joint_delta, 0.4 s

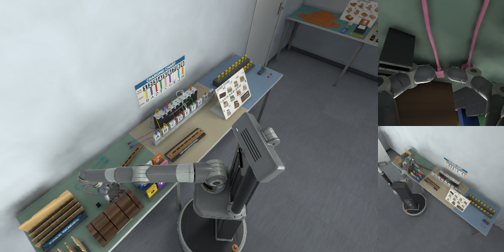R joints -9 84 -26 36 -13 114 57, 679 9 8, -49 0 -87, -17 -98 10, 16, tips 0 -21 157, 30 123 158, 0 18 160, -30 125 157. Torso joints 797. Base. Camera 154 574 1442, 5 -64 -76, -100 -7 0

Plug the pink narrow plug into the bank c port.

R500502499499499500501489t500505501i500503498m500492500r500500500 B500500500
